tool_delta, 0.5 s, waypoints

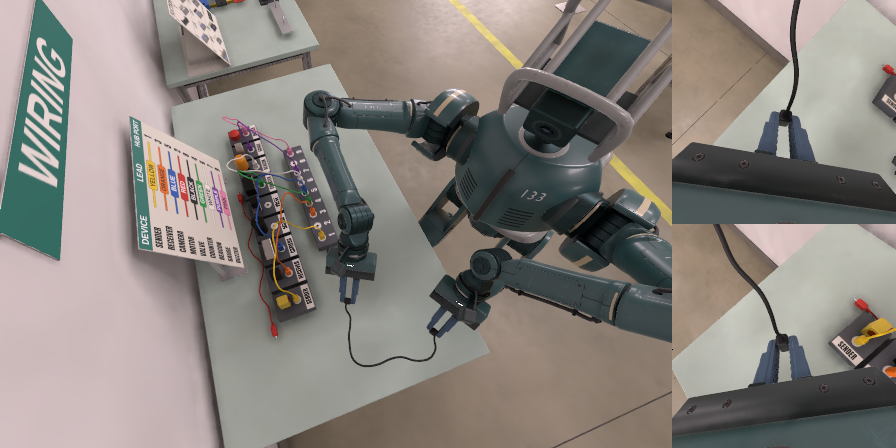R -5 771 212, -9 81 -58, -98 1 17, 15. L 196 776 139, -38 82 -42, -75 -1 66, 15. Base. Camera 1740, -4 88 47, 100 5 0

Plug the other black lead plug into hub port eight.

R482477496476521527485 L525495505504517494485 B500500500
